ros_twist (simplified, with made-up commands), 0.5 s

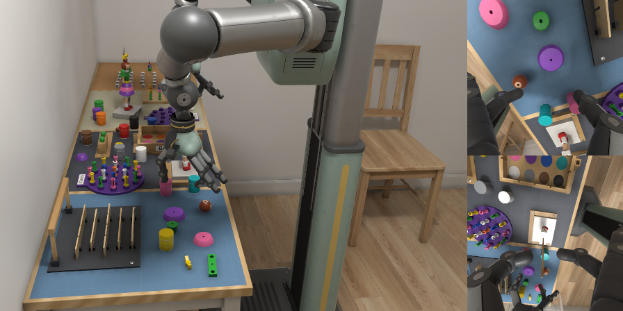R 331 -56 218, 0 0 -100, -98 -22 0, 30, tips 0 -25 129, 23 98 133, 0 23 131, -23 103 129. L 348 186 88, -1 0 -100, 89 -45 -1, 73, tips 0 51 145, 23 -99 132, 0 -39 141, -23 -103 129. Base. Camera 421 1310 723, -16 -88 -44, -99 15 5

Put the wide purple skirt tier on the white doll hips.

right_twist: {linear: {x: 0.006, y: -0.185, z: -0.165}, angular: {x: 0.00, y: 0.00, z: 0.00}}
right_gripper: {position: 0.030}
right_thumb: {thumb_x: 0.000, thumb_y: 0.000, thumb_z: 0.000}
right_index: {index_x: 0.000, index_y: -0.002, index_z: 0.002}
right_middle: {middle_x: 0.000, middle_y: 0.000, middle_z: 0.000}
right_ring: {ring_x: 0.000, ring_y: 0.000, ring_z: 0.000}
left_twist: {linear: {x: 0.018, y: 0.023, z: -0.031}, angular: {x: 0.00, y: 0.01, z: -0.06}}
left_gripper: {position: 0.055}
left_thumb: {thumb_x: 0.000, thumb_y: -0.017, thumb_z: -0.017}
left_index: {index_x: 0.000, index_y: 0.000, index_z: 0.000}
left_middle: {middle_x: 0.000, middle_y: 0.001, middle_z: -0.002}
left_ring: {ring_x: 0.000, ring_y: 0.000, ring_z: 0.000}
cmd_vel: {linear: {x: 0.000, y: 0.000}, angular: {z: 0.000}}
